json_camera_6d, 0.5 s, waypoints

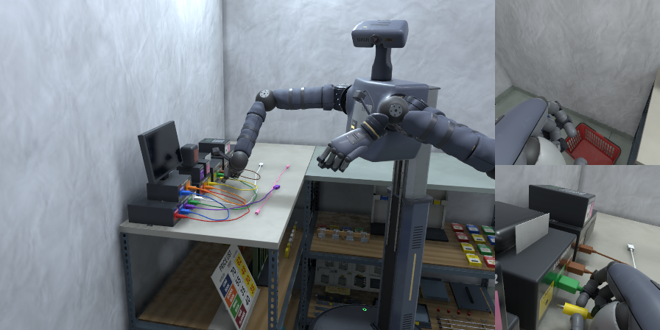R -104 67 1926, -42 73 53, 23 -48 84, 1, tips 18 36 106, 18 59 107, 7 45 63, -10 43 56, -22 42 51. L 224 6 1191, -28 71 65, 83 -16 53, 15, tips 17 -26 106, 17 -69 108, 6 -43 74, -10 -40 66, -21 -40 59. Base. Camera 636, 0 -96 -29
{"right": {"position": [-0.104, 0.067, 1.926], "rotation": [-0.878, -0.478, -0.036, 0.230, -0.484, 0.844], "gripper": 0.001, "thumb": [0.018, 0.036, 0.106], "index": [0.018, 0.059, 0.107], "middle": [0.007, 0.045, 0.063], "ring": [-0.010, 0.043, 0.056], "little": [-0.022, 0.042, 0.051]}, "left": {"position": [0.224, 0.006, 1.191], "rotation": [-0.485, -0.685, 0.544, 0.830, -0.163, 0.534], "gripper": 0.015, "thumb": [0.017, -0.026, 0.106], "index": [0.017, -0.069, 0.108], "middle": [0.006, -0.043, 0.074], "ring": [-0.010, -0.040, 0.066], "little": [-0.021, -0.040, 0.059]}, "base": [0.000, 0.000, 0.000]}

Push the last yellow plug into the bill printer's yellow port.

{"right": {"position": [-0.110, 0.066, 1.925], "rotation": [-0.873, -0.486, -0.042, 0.232, -0.489, 0.841], "gripper": 0.000, "thumb": [0.018, 0.038, 0.105], "index": [0.018, 0.057, 0.106], "middle": [0.006, 0.045, 0.064], "ring": [-0.010, 0.043, 0.057], "little": [-0.022, 0.042, 0.051]}, "left": {"position": [0.224, 0.006, 1.191], "rotation": [-0.485, -0.685, 0.544, 0.830, -0.163, 0.534], "gripper": 0.015, "thumb": [0.017, -0.026, 0.106], "index": [0.017, -0.069, 0.108], "middle": [0.006, -0.043, 0.075], "ring": [-0.010, -0.040, 0.066], "little": [-0.021, -0.040, 0.059]}, "base": [0.000, 0.000, 0.000]}
